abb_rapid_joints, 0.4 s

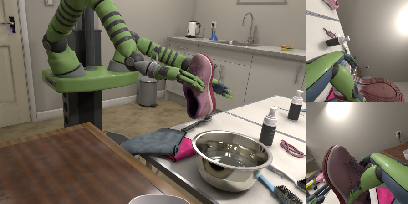R joints -23 50 -17 98 -22 -37 64, 795 33 900, 37 76 -53, 93 -27 26, 79, tips 14 -5 146, 23 89 143, 6 88 144. L joints 55 93 79 93 -32 -3 34, 802 129 900, 30 -92 25, -93 -23 28, 112, tips 15 22 143, 23 -104 144, 6 -105 143. Torso joints 364. Camera 1387 -665 1142, -72 61 -32, 63 78 6
T_ROB_R: MoveAbsJ [-23.0,49.6,-16.8,98.5,-22.2,-37.5,63.5], vmax, fine, tool0;
T_ROB_R: g_MoveTo 78.5;
T_ROB_R: Set_thumb [13.9,-5.1,145.7];
T_ROB_R: Set_index [22.8,89.0,143.1];
T_ROB_R: Set_middle [5.8,87.7,143.7];
T_ROB_L: MoveAbsJ [55.4,93.0,78.8,92.7,-31.7,-2.6,34.1], vmax, fine, tool0;
T_ROB_L: g_MoveTo 111.9;
T_ROB_L: Set_thumb [15.4,22.4,142.9];
T_ROB_L: Set_index [23.0,-104.4,143.8];
T_ROB_L: Set_middle [6.2,-104.7,143.4];
Set_torso [363.5];

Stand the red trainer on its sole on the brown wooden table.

T_ROB_R: MoveAbsJ [-28.8,45.5,-27.9,106.7,-20.2,-45.2,48.1], vmax, fine, tool0;
T_ROB_R: g_MoveTo 63.5;
T_ROB_R: Set_thumb [16.7,25.8,149.2];
T_ROB_R: Set_index [21.2,63.1,140.1];
T_ROB_R: Set_middle [5.8,72.8,140.7];
T_ROB_L: MoveAbsJ [56.1,77.7,70.0,96.3,-27.0,-4.2,37.1], vmax, fine, tool0;
T_ROB_L: g_MoveTo 111.8;
T_ROB_L: Set_thumb [15.1,23.1,142.7];
T_ROB_L: Set_index [23.1,-104.8,143.8];
T_ROB_L: Set_middle [6.4,-104.6,143.5];
